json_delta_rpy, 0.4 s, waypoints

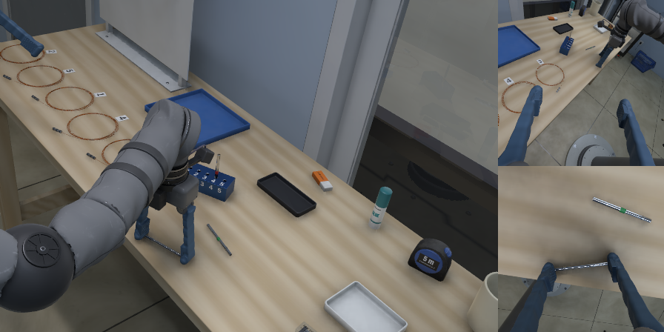R 605 -64 15, 0 0 -100, 62 -78 0, 87. L 399 311 220, 54 -62 -57, -63 -75 21, 124. Camera 367 -788 770, 38 71 -59, 92 -38 13

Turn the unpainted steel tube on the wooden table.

{"right": {"position": {"x": -2.7, "y": -1.8, "z": -4.0}, "rotation": {"roll": -0.1, "pitch": 0.1, "yaw": -20.1}}, "left": {"position": {"x": 0.2, "y": 0.0, "z": -0.1}}}
